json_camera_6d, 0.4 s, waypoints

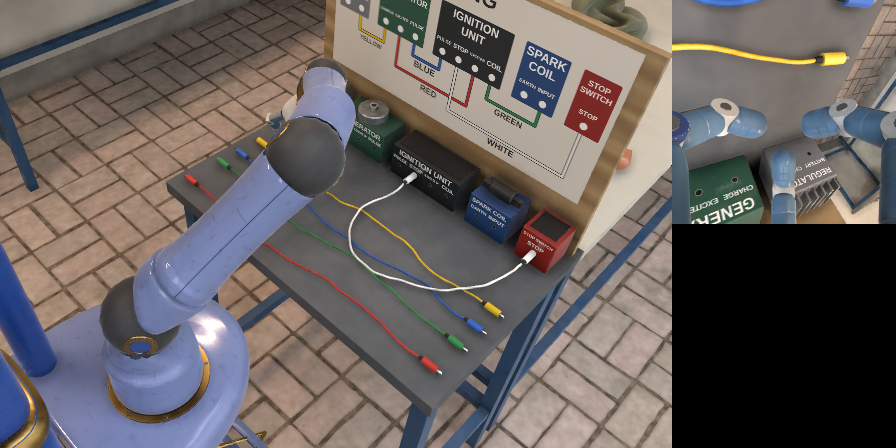R -79 -178 1317, -24 23 94, -31 -94 15, 28, tips 0 -22 133, 19 11 132, -19 10 132. Base. Camera 910, 5 -68 -73
{"arm": {"position": [-0.079, -0.178, 1.317], "rotation": [-0.919, 0.260, -0.295, -0.314, -0.938, 0.150], "gripper": 0.028, "thumb": [0.000, -0.022, 0.133], "index": [0.019, 0.011, 0.132], "middle": [-0.019, 0.010, 0.132]}, "base": [0.000, 0.000, 0.000]}

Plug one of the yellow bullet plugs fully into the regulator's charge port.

{"arm": {"position": [-0.131, -0.194, 1.339], "rotation": [-0.766, 0.446, -0.462, -0.529, -0.846, 0.061], "gripper": 0.027, "thumb": [0.000, -0.022, 0.133], "index": [0.019, 0.011, 0.132], "middle": [-0.019, 0.011, 0.132]}, "base": [0.000, 0.000, 0.000]}
